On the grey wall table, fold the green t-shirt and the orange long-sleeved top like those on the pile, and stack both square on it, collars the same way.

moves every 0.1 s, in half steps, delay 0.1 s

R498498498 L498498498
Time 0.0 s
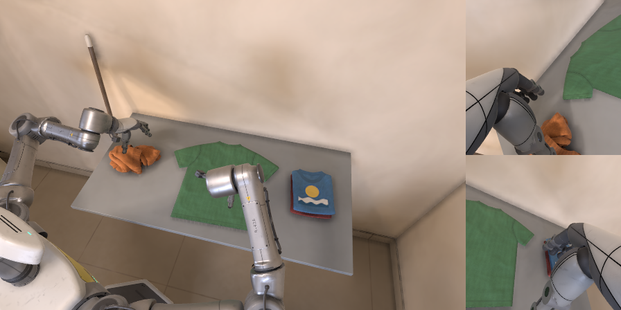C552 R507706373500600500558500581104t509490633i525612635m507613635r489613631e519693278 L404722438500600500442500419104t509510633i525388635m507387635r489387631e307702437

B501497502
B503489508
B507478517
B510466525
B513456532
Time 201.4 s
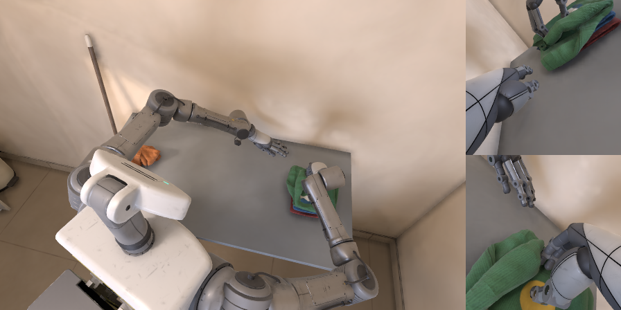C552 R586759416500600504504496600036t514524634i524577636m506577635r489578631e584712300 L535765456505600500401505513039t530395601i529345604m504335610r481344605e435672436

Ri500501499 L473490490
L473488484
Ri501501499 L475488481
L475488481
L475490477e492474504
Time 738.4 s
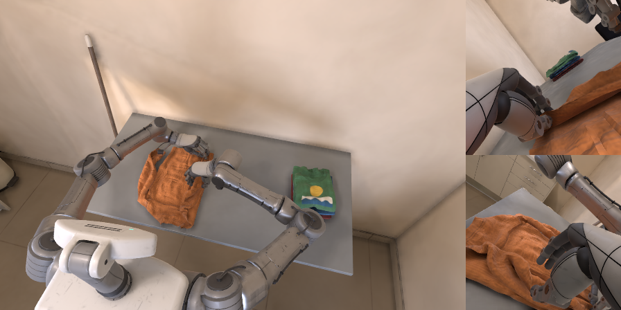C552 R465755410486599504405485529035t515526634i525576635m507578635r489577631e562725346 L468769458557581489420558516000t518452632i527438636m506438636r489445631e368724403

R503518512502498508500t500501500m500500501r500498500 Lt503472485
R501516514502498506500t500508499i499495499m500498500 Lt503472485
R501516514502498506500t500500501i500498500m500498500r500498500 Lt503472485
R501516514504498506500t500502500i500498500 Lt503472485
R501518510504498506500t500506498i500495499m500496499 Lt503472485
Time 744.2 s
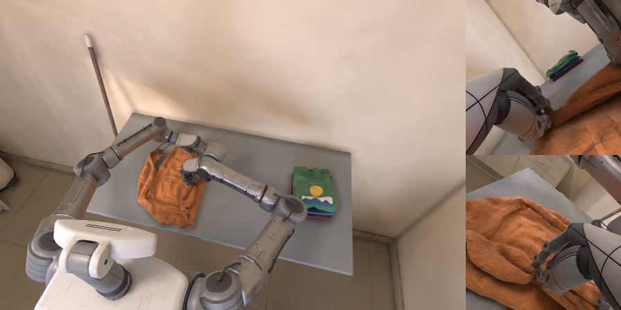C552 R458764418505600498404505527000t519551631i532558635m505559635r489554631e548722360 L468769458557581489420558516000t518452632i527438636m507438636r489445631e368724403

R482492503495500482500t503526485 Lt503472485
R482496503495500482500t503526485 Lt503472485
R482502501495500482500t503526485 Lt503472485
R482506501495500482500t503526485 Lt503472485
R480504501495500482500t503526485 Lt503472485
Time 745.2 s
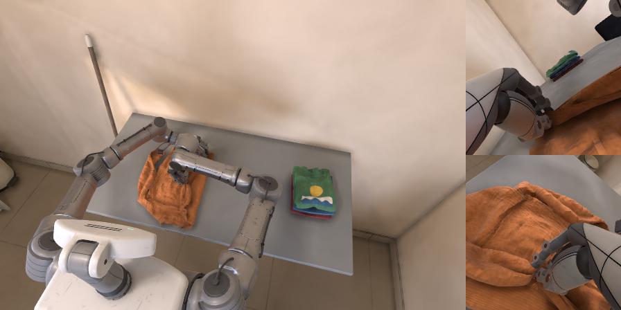C552 R450766420536593490410537524000t519551631i532558635m505559635r489554631e529713373 L468769458557581489420558516000t518452632i527438636m507438636r489445631e368724403

R486510499495500482500t503526485 Lt503472485
R486512499495500482500t503526485 Lt503472485
R488512499497500482500t503526485 Lt503472485
R492506498499498488500t503526485 Lt503472485
Rt503526485 Lt503472485
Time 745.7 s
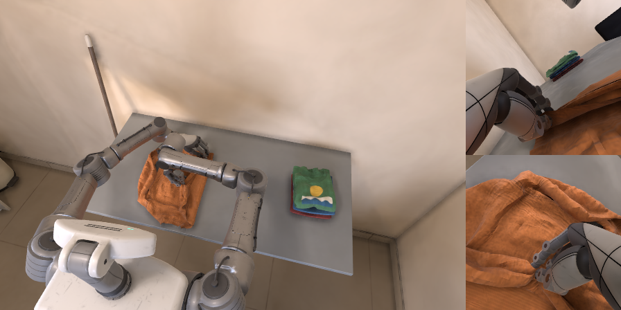C552 R447768421551585486418553523000t519551631i532558635m505559635r489554631e518710378 L468769458557581489420559516000t518452632i527438636m507438636r489445631e368724403

R500498496500500500500t503526485 Lt503472485
Rt503526485 Lt503472485
Rt503526486 Lt503472486i494521491
R498498498502500506500t502519491i490487494m501491496r500501500 L498498498502500508500t502479490i495517493m499510495r500499500
R496500498503500510500t500504498i492494497m501496498r500504500 L496498498503500514500t500494498i497509497m499505498r500496500e507474510
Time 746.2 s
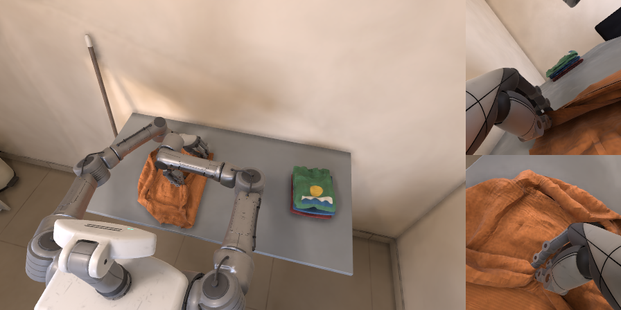C552 R447769420551585486418553522000t519551631i532558635m505559635r489554631e516709378 L468769458557581489420558516000t518452632i526438636m507438636r489445631e368724403

R496500500503500514500t498489503i495502500m501504500r500508500 L496496498505500518500t498508502i499500499m499499499r500492500
R496500500503500514500t498490503i497499499m500501500r500506500 L496498498505500520500i499501499m499501499r500494500
R494500500505500514500t498487503i497501499m500505500r500507500 L496498500505500520500t498512502i499497499m500497499r500493500
R494500500505500514500t499493501i499502500m500502500r500502500 L494498498503500518500i500498500m500499500r500498500
R496500500503500514500t499494500i500505500m500504500r500505500e514512493 L494498498503500518500t499507500i500496500m500496500r500496500
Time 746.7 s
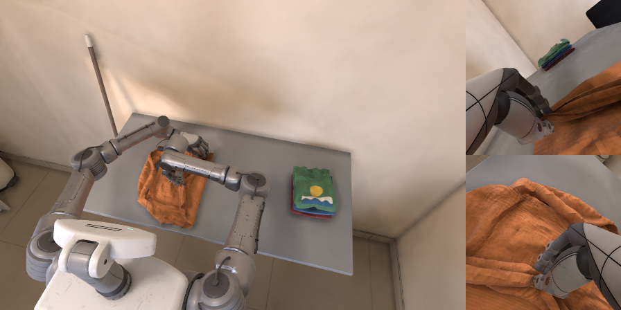C552 R444769421540591489412542524007t517539635i524561635m506562635r489562631e520713376 L466770458543590492412543518009t516463634i525437635m506437635r489436631e368717405

R496500500503500514500t500500499i501502501m500501500r500501500 L494500498505500518500t500501500i500498500m500498500r500498500
R494502498505500514500t500498500i500504500m500504500r500504500 L494498498505500518500t500502500i500495500m500495500r500495500
R496500498505500516500t500499500i500501500m500502500r500502500 L494496498505500520500t500501500i500498500m500498500r500498500
R496498500505500516500t499496500i500505500m500505500r500505500 L494494498505500520500t499504500i500495500m500495500r500495500
R496498500505500518500t500499500i500501500m500501500r500501500 L494496498505500518500t500501500i500499500m500499500r500498500
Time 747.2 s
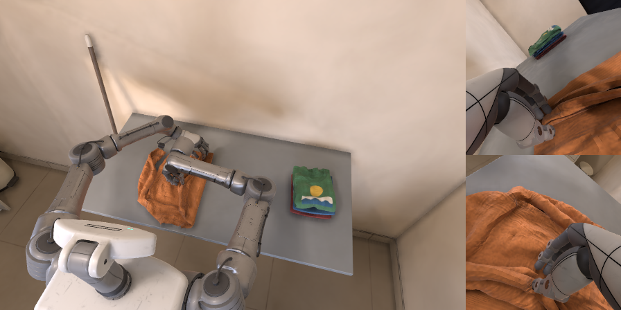C552 R442770422528596492408529525015t516535634i525566635m506566635r489566631e525716374 L463770459527596495406527519019t516467634i525432635m506432635r489432631e368710406

R494500498505500518500t499496500i500504500m500504500r500504500 L494496498503500518500t499504500i500496500m500496500r500495500
R496500498505500518500t500499500i500501500m500501500r500501500 L494496500503500520500t500501500i500499500m500499500r500499500e528472508
R496498500505500516500t499495500i500505500m500504500r500505500 L496496498505500520500t499504500i500495500m500495500r500496500
R498498500505502516500t500499500i500501500m500501500r500501500 L496496500505500518500t500501500i500499500m500499500r500499500
R496496498505502516500t499496500i500504500m500504500r500504500 L494496498503500516500t499504500i500496500m500496500r500496500
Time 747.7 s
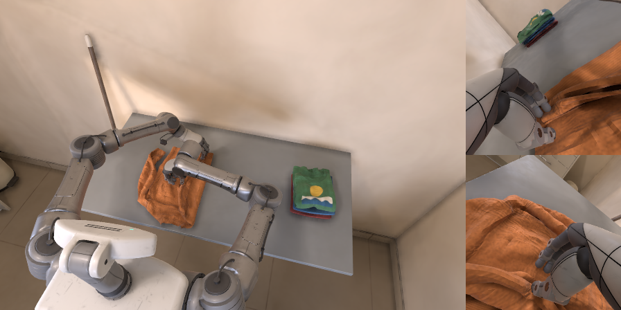C552 R440770422511599497404511526025t515530634i525571635m506571635r489572631e531723369 L461770459508600498402508519029t515472634i525427635m506427635r489426631e372701408

R498496498505500516500t500499500i500501500m500501500r500501500 L494494498503500516500t500501500i500499500m500499500r500499500
R500496498505500516500t499496500i500504500m500504500r500504500 L494496498505500516500t499504500i500496500m500496500r500496500
R500496498505500516500t500499500i500501500m500501500r500501500 L494494500505500516500t500501500i500499500m500499500r500499500
R498494498503500516500t499496500i500504500m500504500r500504500 L494496498503500516500t499504500i500496500m500496500r500496500
R498494498503500514500t499494500i500506500m500506500r500506500 L496492500503500514500t499505500i500495500m500495500r500495500
